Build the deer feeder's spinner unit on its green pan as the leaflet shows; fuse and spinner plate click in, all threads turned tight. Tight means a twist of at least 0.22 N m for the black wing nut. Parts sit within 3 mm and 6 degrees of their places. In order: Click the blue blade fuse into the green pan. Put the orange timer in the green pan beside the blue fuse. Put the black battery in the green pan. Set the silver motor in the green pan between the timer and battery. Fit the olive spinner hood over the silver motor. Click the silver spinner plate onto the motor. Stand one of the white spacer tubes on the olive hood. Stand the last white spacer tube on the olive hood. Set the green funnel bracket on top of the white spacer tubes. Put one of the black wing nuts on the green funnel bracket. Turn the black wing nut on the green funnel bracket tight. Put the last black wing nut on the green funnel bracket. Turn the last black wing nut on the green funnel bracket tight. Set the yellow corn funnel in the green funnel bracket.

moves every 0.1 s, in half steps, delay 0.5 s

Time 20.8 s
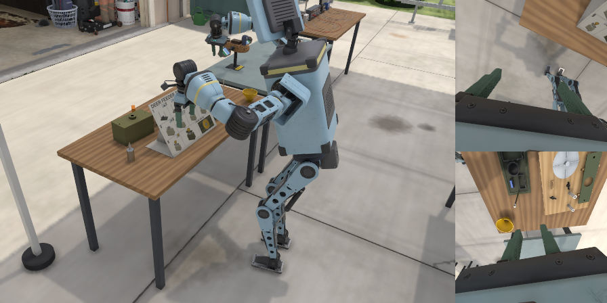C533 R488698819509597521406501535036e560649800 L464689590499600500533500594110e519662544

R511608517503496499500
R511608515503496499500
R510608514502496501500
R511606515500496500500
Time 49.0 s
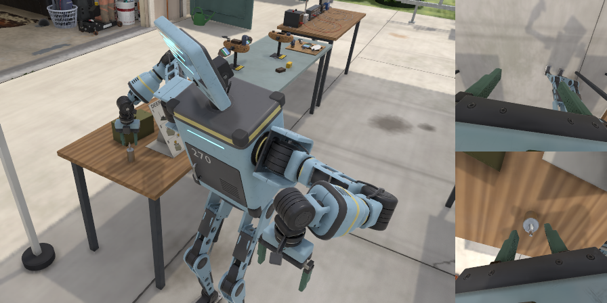C533 R388761644500600501600499508051e441654664 L543689402500600499423500563110e605662438

R500506500
hold
R500498500500500500477
hold
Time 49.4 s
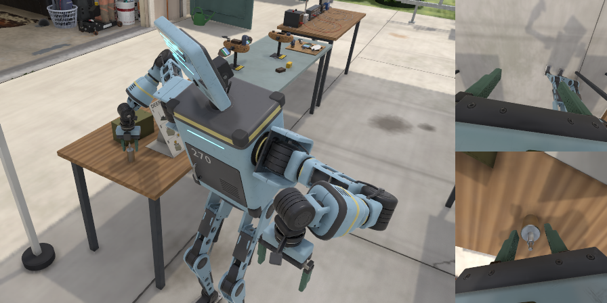C533 R388768644501600501600499508051e437657663 L543689402500600500423500563110e605663438

hold
hold
hold
hold
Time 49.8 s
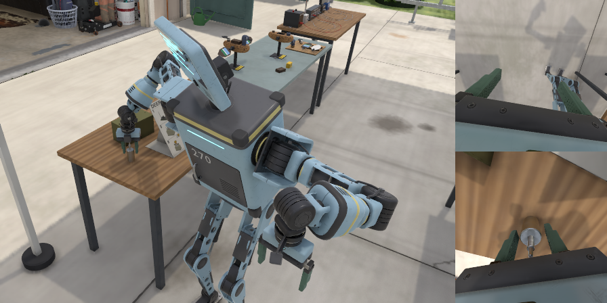C533 R388771644500600501600500508051e436658663 L543689402500600499423500563110e605662438

R500490500
R500476500
R496448500
R491420501500502500500e536464501
R486402503500504500500e541460499
R484396503500504500500e538458495
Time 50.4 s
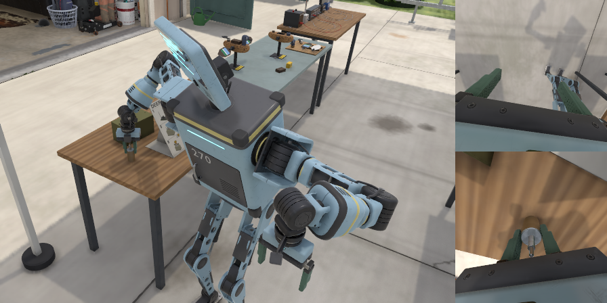C533 R388770644500600501600499508036e436657663 L543689402500600499423500563110e605662438

R484396503500504500500e535460492
R484394503500504500500e531462491
R483394504500504500500e527464491
R483398504500504500500e521468491
